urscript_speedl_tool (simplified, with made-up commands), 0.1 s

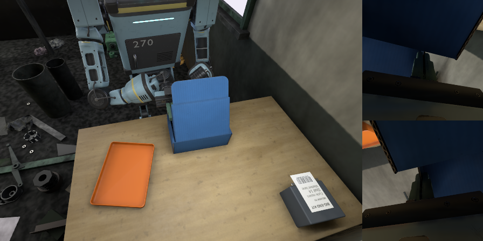R -19 504 417, 17 7 -98, 98 -4 17, 2. L 171 510 464, 34 6 -94, 94 8 35, 2. Base. Camera 1483, 2 78 62, 100 -3 0

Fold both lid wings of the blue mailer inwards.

right: speedl(in_tool([0.002, -0.001, 0.003, 0.00, 0.00, 0.00]), a=5)
right: rq_move(255)
left: speedl(in_tool([0.000, 0.000, 0.000, 0.00, 0.00, 0.00]), a=5)
left: rq_move(255)
set_base([0.000, 0.000, 0.00])
